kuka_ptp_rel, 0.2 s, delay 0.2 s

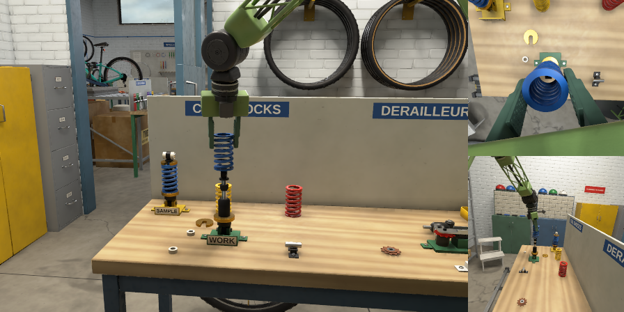R joints -16 25 103 -16 45 60, 805 167 252, 20 -14 -97, -55 -83 1, 50. Torso joints 559. Base. Camera 86 773 429, 73 -65 -21, -67 -75 0

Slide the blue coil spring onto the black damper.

PTP_REL {A1 -0.02, A2 1.40, A3 1.73, A4 -1.09, A5 -2.98, A6 1.45}
GRIP(40.8)
